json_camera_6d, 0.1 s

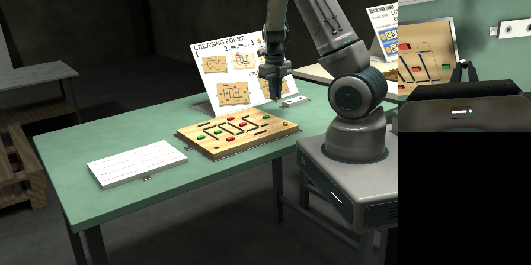R 275 -132 1388, 10 92 39, 87 -27 41, 14. Base. Camera 517, -10 -92 -38
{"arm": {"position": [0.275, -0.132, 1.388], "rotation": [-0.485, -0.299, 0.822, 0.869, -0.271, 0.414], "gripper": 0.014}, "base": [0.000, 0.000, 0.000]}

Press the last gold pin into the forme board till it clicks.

{"arm": {"position": [0.239, -0.115, 1.349], "rotation": [-0.484, -0.294, 0.824, 0.869, -0.270, 0.414], "gripper": 0.000}, "base": [0.000, 0.000, 0.000]}
